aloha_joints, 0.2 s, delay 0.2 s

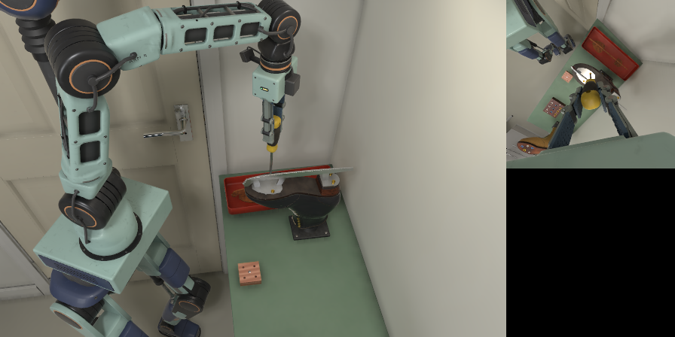R joints -4 9 46 95 -7 79 -121, 334 297 1200, 1 -1 -100, 14 99 -1, 32. Torso joints 389. Base. Camera 539 -384 1891, -23 61 -76, 94 35 0
[-0.072, 0.163, 0.802, 1.656, -0.130, 1.373, -2.106, 0.23, 0.389, 0.000, 0.000, 0.000]

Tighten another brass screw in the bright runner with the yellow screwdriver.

[-0.156, 0.149, 0.703, 1.669, -0.113, 1.359, -1.265, 0.00, 0.389, 0.000, 0.000, 0.000]
